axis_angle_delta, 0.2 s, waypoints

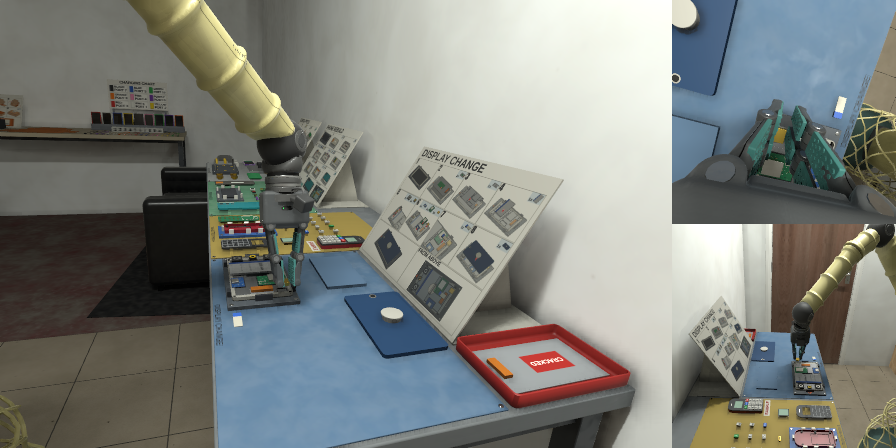R 692 -32 57, 2 -26 -97, -100 -8 0, 15. Base. Camera 613 -692 354, 23 93 -29, 97 -23 5

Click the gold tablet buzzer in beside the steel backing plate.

position: -0.2 0.4 -0.7; rotation: 0.84 0.50 -0.20 0.3; gripper: 0.8
base: 0.0 0.0 0.0
